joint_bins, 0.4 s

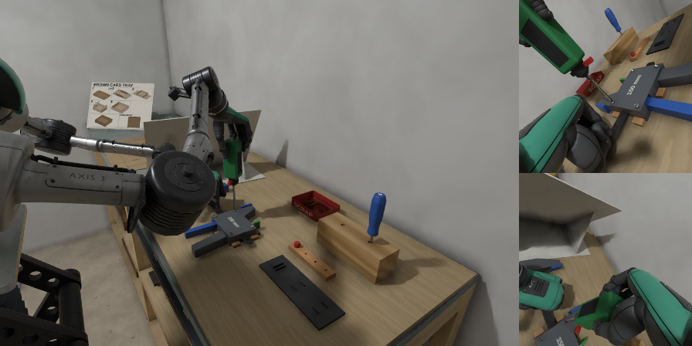R joints 69 9 -59 86 39 -82 29, 544 78 232, 6 -6 -100, 86 51 2, 36, tips 13 20 124, 22 70 125, 4 71 125, -13 70 121, -27 66 109. L joints 32 50 -50 102 51 -33 4, 516 133 41, 22 -17 -96, -76 59 -28, 0, tips 21 -44 80, 17 -51 125, 7 -43 74, -10 -40 66, -23 -38 59. Torso joints 339. Base. Camera 190 -630 508, 49 77 -40, 84 -53 0

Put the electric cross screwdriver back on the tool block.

128 128 128 128 128 128 128 54 132 128 127 128 129 128 128 128 128 128 128 128 128 128 128 128 128 128 128 128 128 128 0 128 128 128 128 128 128 128 128 128 128 128 128 128 128 128 128 128 128 128
